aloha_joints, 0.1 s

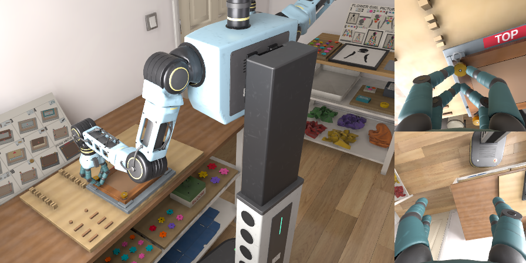R joints 20 115 -13 126 -66 83 118, 341 -369 425, 0 0 -100, 0 100 0, 112, tips 19 -66 131, 19 66 131, -19 66 131, -19 -66 131. L joints -1 17 9 93 17 -95 77, 397 369 76, 0 0 -100, -9 -100 0, 17, tips 19 16 130, 19 -17 131, -19 -4 131, -19 6 130. Torso joints 830. Base. Camera -586 690 904, 64 -53 -55, -66 -75 -4
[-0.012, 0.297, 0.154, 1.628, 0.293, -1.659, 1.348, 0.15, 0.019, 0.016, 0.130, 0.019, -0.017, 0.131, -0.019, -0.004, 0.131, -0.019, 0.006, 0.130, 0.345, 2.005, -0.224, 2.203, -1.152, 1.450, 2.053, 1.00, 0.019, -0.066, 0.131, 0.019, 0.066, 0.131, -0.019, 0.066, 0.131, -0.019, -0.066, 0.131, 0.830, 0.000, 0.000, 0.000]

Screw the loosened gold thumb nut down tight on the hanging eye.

[-0.010, 0.387, 0.094, 1.608, 0.383, -1.631, 1.066, 0.01, 0.019, -0.001, 0.123, 0.019, 0.011, 0.117, -0.019, 0.023, 0.113, -0.019, -0.019, 0.114, 0.344, 2.005, -0.223, 2.203, -1.152, 1.450, 2.054, 1.00, 0.019, -0.066, 0.131, 0.019, 0.066, 0.131, -0.019, 0.066, 0.131, -0.019, -0.066, 0.131, 0.830, 0.000, 0.000, 0.000]
